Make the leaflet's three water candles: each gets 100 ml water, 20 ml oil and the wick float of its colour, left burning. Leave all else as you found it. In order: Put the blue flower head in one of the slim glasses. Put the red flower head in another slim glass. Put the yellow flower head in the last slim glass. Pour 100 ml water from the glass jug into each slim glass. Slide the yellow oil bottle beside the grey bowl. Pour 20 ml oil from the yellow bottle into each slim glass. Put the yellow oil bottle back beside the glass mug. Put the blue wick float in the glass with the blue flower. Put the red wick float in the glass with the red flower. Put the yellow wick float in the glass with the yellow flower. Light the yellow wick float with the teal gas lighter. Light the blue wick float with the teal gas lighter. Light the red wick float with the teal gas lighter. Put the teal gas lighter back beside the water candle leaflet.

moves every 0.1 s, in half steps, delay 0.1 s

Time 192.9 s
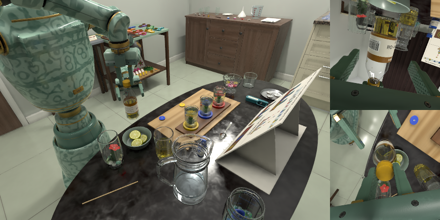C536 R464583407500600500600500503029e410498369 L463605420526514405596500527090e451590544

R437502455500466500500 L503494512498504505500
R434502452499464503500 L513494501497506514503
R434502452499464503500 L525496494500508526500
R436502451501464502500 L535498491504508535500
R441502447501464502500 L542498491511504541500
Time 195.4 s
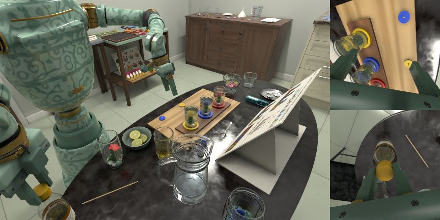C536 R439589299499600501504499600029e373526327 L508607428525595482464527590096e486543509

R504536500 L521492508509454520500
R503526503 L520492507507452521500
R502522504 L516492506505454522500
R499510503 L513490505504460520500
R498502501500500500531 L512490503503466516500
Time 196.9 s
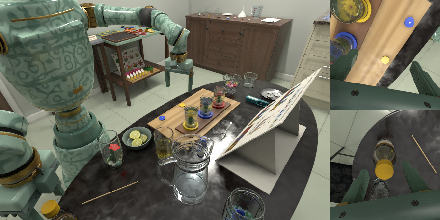C536 R440601298500600500503500600060e375532327 L516604431500600500412500548096e485539496

R497452503500498500492e491472499
R482434514502494499500e467462494
R463430531502490499494e447460488
R443442555500482500500
R428458576500474500496
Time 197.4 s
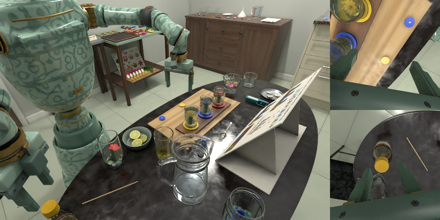C536 R436588302500600500499500600046e368525326 L516604431500600500412500548096e486539496

R425476590503472501500
R429490598503470501496
R438502605501470502500
R448514607501472502496
R457524609503472501500
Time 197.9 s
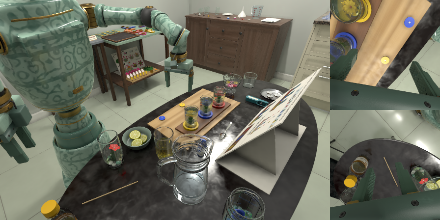C536 R418583326501600499473501596038e345523324 L516604431500600500412500548096e485539496

R465534613503474501496
R473542609503476501500e514502498
R480548606503476501500
R486552599503478501500
R490550589503482501500
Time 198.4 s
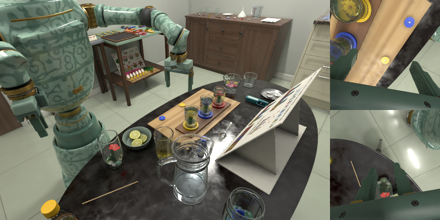C536 R410593355500600499451501587030e346525324 L516604431500600500412500548096e485539496

R494540568502486499500
R496530547500490500500
R499514524
R499504509
R499500503502500499500
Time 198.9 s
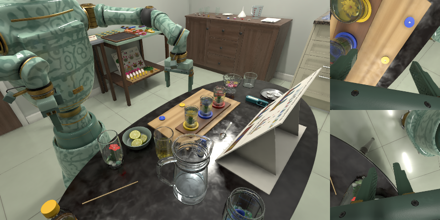C536 R409602370500600499442500581030e357527324 L516604431500600500412500548096e485539496

hold
hold
R500498500 B501503499
B504507498
B506513496
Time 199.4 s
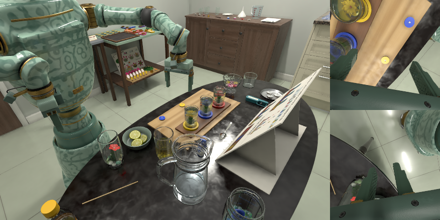C536 R409602371500600500442500581030e357527324 L516603431500600500412500548096e486539496

B508518494
B511523493
B514528492
B515533490
B517537488
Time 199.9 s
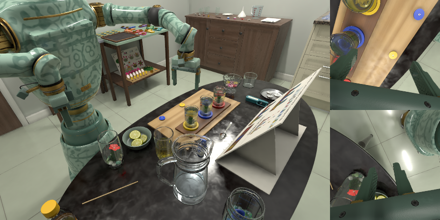C536 R417602376500600500443500582030e364527331 L525603434500600500413500550096e496539500

B519540487
B521544487
B523547486
B524549485
B524550484
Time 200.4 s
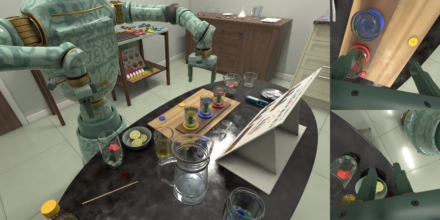C536 R433602388500600500448500585030e378527346 L545603440500600500416500554096e519539508

B525553484
B526554483
B527554483
B526553484
B525553484
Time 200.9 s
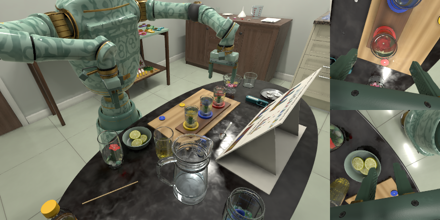C536 R455602402500600500453500588030e397527362 L569604447500600500419500559096e548539515

B525552483
B524550484
B522547486
B521545487
B520541487
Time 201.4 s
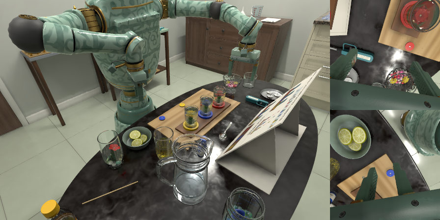C536 R477602414500600500458500591030e416527378 L593604452500600500423500564096e576539522

B518537488
B516534489
B514529491
B511524493
B509520494
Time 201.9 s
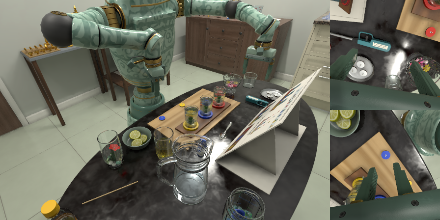C536 R492602421500600500462500593030e431527388 L611604454500600500426500567096e596539525

B507514496
B504508498
hold
hold
hold
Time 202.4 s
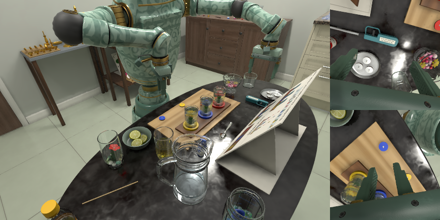C536 R498602424500600500464500593030e436527391 L617604455500600500427500568096e603539526

hold
hold
R498516501500500500497 L483506505500498500492
R497534499500500500493 L465516509500494500477
R497552497 L447526514500490500500
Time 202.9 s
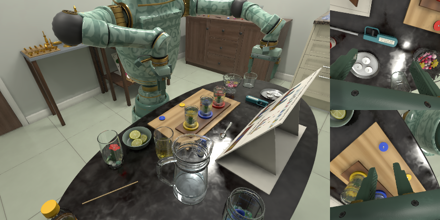C536 R498604423500600500464500593027e436528391 L615604455500600500426500568090e603539526

R496562495500500500497 L435534517500490500483
R494564496 L426538521500488500500
R495562498 L422540520501486502482
R497548497 L420542521501486502500
R499534498 L420542521500488500487
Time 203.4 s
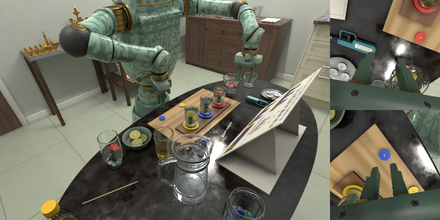C536 R497620423500600501464499593020e438537390 L597614460501600500419501559038e604542530

R498516501 L424538519500488500500
R498504501497500499497 L435532515501488502493
L449526513501492502500
R500498500500500500500 L465518509500496500500
R500498500 L483508505500498500500
